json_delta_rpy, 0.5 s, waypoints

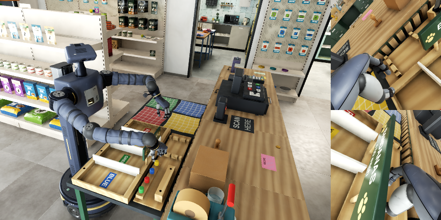R 689 -161 94, 0 0 -100, 15 99 0, 44, tips 14 17 124, 24 76 126, 6 76 125, -10 40 66, -21 39 60. L 584 149 178, -1 0 -100, -99 12 1, 30, tips 15 -24 125, 24 -69 126, 6 -69 126, -10 -40 66, -21 -39 60. Base. Camera 1057 -1025 929, -31 82 -49, 92 39 5

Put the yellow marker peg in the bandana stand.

{"right": {"position": {"x": -0.2, "y": 1.5, "z": -33.5}, "rotation": {"roll": 0.0, "pitch": 0.0, "yaw": 0.5}, "thumb": {"thumb_x": 0.1, "thumb_y": -0.1, "thumb_z": 0.0}, "index": {"index_x": 0.0, "index_y": 0.1, "index_z": 0.0}, "middle": {"middle_x": -0.1, "middle_y": -0.2, "middle_z": -0.1}, "ring": {"ring_x": 0.0, "ring_y": 0.0, "ring_z": 0.1}, "little": {"little_x": 0.2, "little_y": 0.0, "little_z": 0.0}}, "left": {"position": {"x": -0.1, "y": 0.2, "z": 0.4}, "thumb": {"thumb_x": 0.2, "thumb_y": -0.5, "thumb_z": 0.0}, "index": {"index_x": 0.0, "index_y": 0.4, "index_z": 0.0}, "middle": {"middle_x": 0.0, "middle_y": 0.4, "middle_z": 0.0}, "ring": {"ring_x": 0.0, "ring_y": 0.1, "ring_z": -0.1}, "little": {"little_x": 0.3, "little_y": -0.1, "little_z": -0.3}}}
